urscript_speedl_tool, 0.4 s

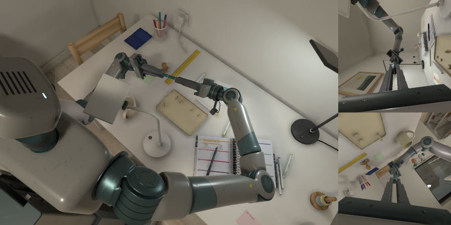R 52 875 578, -80 28 52, -56 -66 -50, 12. L -32 905 634, 80 -29 -52, 21 95 -21, 12. Base. Camera 1120, 1 90 43, 100 -1 0

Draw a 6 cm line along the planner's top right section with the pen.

speedl(in_tool([0.001, 0.001, 0.014, 0.00, -0.13, 0.04]), a=5) # right
rq_move(200) # right
speedl(in_tool([0.000, 0.000, 0.000, 0.00, 0.00, 0.00]), a=5) # left
rq_move(255) # left
set_base([0.000, 0.000, 0.000])
